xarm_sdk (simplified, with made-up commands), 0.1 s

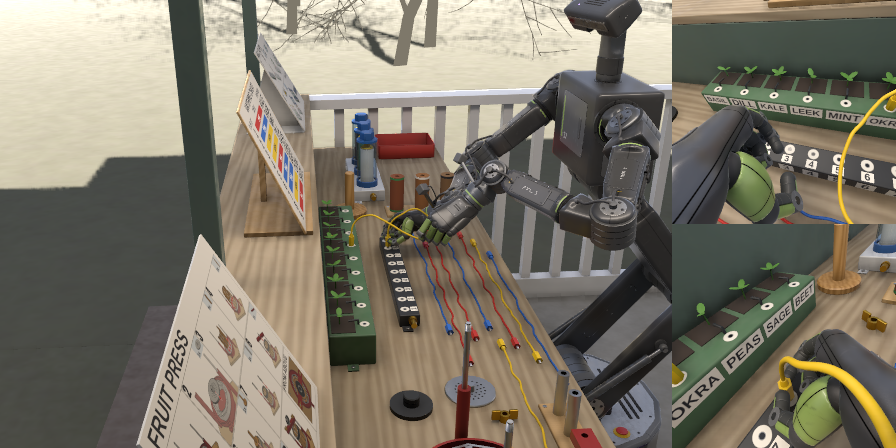R 596 22 48, 68 24 -69, 33 -94 0, 3, tips 18 35 106, 18 59 108, 6 45 63, -10 43 56, -22 42 50. L 510 229 150, 27 -38 -89, -82 -57 -1, 12, tips 18 -28 107, 18 -66 107, 7 -43 74, -10 -40 66, -21 -39 60. Base. Camera 814 1810 886, -4 -92 -40, -100 5 -2
right.set_servo_cartesian([595.9, 22.5, 48.0, -180.0, -46.1, 19.4])
right.set_gripper_position(23)
right.move_thumb(17.9, 34.7, 105.8)
right.move_index(18.2, 59.2, 107.9)
right.move_middle(6.2, 45.3, 62.7)
right.move_ring(-10.1, 42.9, 55.9)
right.move_little(-22.1, 42.0, 50.4)
left.set_servo_cartesian([510.2, 228.9, 150.4, -179.6, -27.5, -55.7])
left.set_gripper_position(105)
left.move_thumb(17.9, -27.8, 106.7)
left.move_index(18.0, -66.3, 107.2)
left.move_middle(6.6, -43.2, 73.9)
left.move_ring(-9.8, -40.1, 66.2)
left.move_little(-21.4, -39.2, 59.6)
base.move(0.0, 0.0, 0.0)

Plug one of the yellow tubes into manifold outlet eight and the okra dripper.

right.set_servo_cartesian([594.2, 22.1, 39.9, -181.6, -46.0, 20.6])
right.set_gripper_position(0)
right.move_thumb(20.5, 55.3, 93.1)
right.move_index(23.0, 39.2, 94.0)
right.move_middle(6.3, 45.3, 62.8)
right.move_ring(-10.3, 43.0, 56.0)
right.move_little(-21.7, 42.1, 50.3)
left.set_servo_cartesian([510.3, 229.1, 150.3, -179.6, -27.5, -55.7])
left.set_gripper_position(109)
left.move_thumb(17.8, -27.9, 106.6)
left.move_index(18.1, -66.2, 107.0)
left.move_middle(6.6, -43.7, 73.4)
left.move_ring(-9.9, -40.5, 66.2)
left.move_little(-21.1, -39.3, 59.1)
base.move(0.0, 0.1, 0.0)
